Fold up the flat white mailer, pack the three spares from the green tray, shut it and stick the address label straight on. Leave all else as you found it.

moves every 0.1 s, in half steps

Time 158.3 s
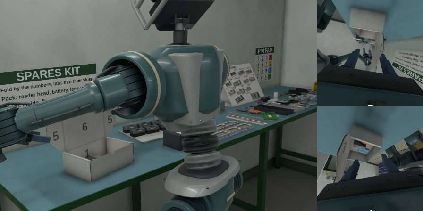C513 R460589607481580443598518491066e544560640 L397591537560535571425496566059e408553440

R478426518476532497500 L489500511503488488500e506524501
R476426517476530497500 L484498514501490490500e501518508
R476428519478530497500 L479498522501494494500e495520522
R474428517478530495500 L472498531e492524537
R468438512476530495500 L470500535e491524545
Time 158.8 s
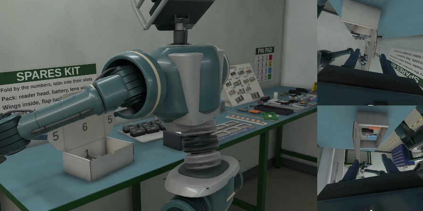C513 R454570612466568435592509461066e544556641 L391591542558531575421500561059e408559444

R457450505476532497500 L470500535e490522549
R444472498476532497500 L470500535
R435490488478530497500 L470500537
R438510477484520498500 L471500539
R451522470492512499500 L480500538
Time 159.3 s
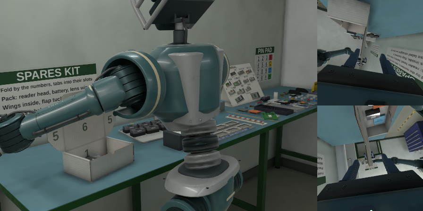C513 R439566609452558434580498440066e537557640 L384591552558531575421500561059e405562457

R462528465 L492500537
R468532462 L504502537
R470534460 L510504535
R474532465 L510502531
R484518478 L508500519
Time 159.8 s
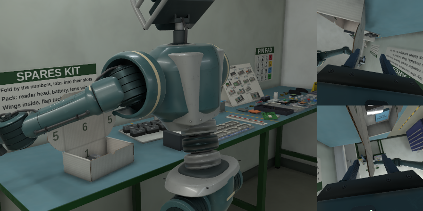C513 R431574600451557434579498439066e531562638 L385592561558531575421500561059e404563465

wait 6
L500500498
hold
hold
hold
R496500500500500500460
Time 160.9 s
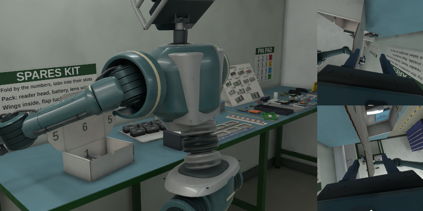C513 R431574599451557434579498439066e531562638 L385592561558531575421500561059e404564465

R492500497500500500460
R494500497500500500460
R498500500500500500460
R500500500500500500460
R500500500500500500464 L502500498
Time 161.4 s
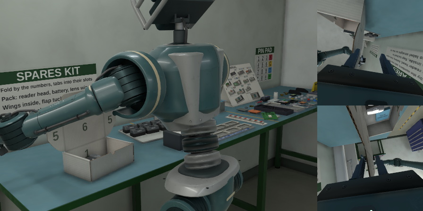C513 R430574599451557434579498439027e530562638 L385592561558531575421500561059e404564465

L511500489
L522500480
L533500480
L538500482500500498500
L542500489
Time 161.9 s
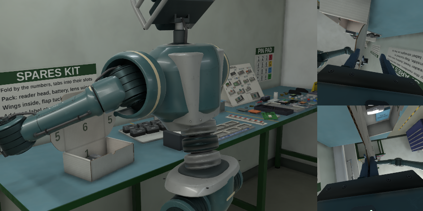C513 R430574599451557434580498439002e530562638 L391592557558531575421500561059e406564457

L547500495
L552500504e505496472
L555500512
L554500524
L550500534
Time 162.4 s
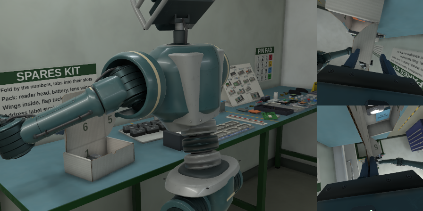C513 R430574599451557434580498440002e529562638 L404591558558531575421500561060e407564451

L542500541
L529500544
L517500530
hold
hold
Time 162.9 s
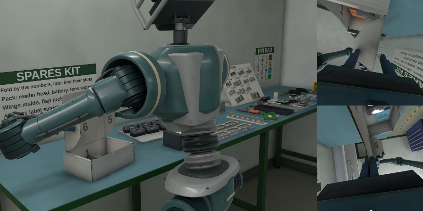C513 R430574599451558434580498439002e529562638 L411591566558531575421500561059e407566455

hold
L512500519498498500460
L522502537498498498460
L516500538498498498460
L499500526500498498460
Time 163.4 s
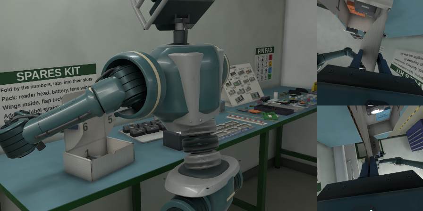C513 R430574599451557434579498439002e529562638 L414592572558531575420502561037e407567459

L490500515500498500460
L491500509
L493500505
hold
hold
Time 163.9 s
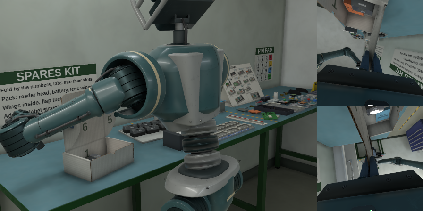C513 R430574599451557434580498439002e529562638 L412592573558531575421502561008e406567462

hold
R500500500500500500513
hold
hold
hold
R509492511
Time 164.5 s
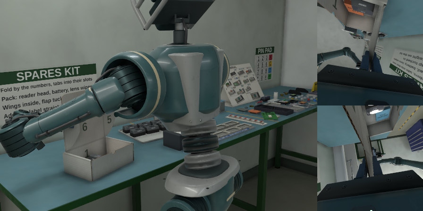C513 R430574599451557434580498439015e529562638 L412592574558531575420502560008e406567462

R523476531
R535464546
R542464557
R537488563504498498500
R524528567511498493500
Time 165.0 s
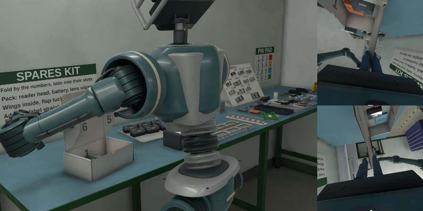C513 R438568611451558435580499439015e536559640 L412592574558531575420502560008e406567462

R515558566515498490500
R511572560518500488500
R511574548515500490500
R508574531515500490500
R512564516513500491500
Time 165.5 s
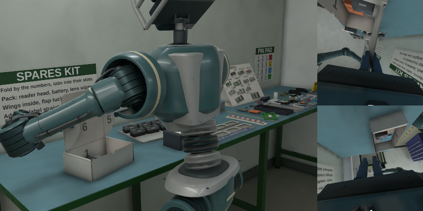C513 R442585625458571443580500440015e537560640 L412592574558531575420502560008e406567462

R518546502509500495500
R525528493504504496500
R528512481502510498500
R530502471502512500500
R526500467500512500500e546484503
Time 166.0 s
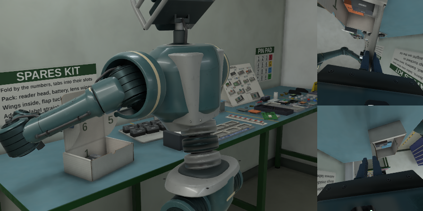C513 R448592622457574449577500436015e545560640 L412592574558531575421501561008e406567462

R520500462500514500500e540488501
R515500453500516498500e534490500
R508498445500518500500
R499498441500518500500
R488500444500514500500
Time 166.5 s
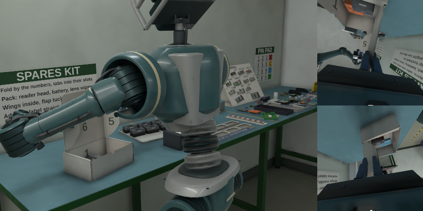C513 R451591609450574456566500425015e553558640 L412592574558531575421501561008e406567462

R476500449500508500500
R476500463498504500500
R486500482
R496500496
hold
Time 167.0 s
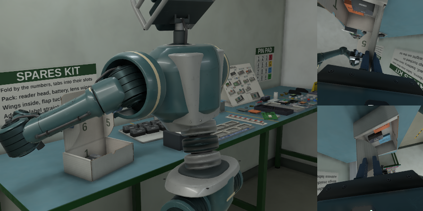C513 R447591602448574458563500422015e549560640 L412592573558531575420502561008e406567462

hold
R502502498500498500500 L504500496503498506500
R505508494 L511500493509498511500
R514514487500498500500 L515502490514500520500e505500472
R520520484 L522504486519500526500e508502467
R522524482 L526506483523500531500e513506461
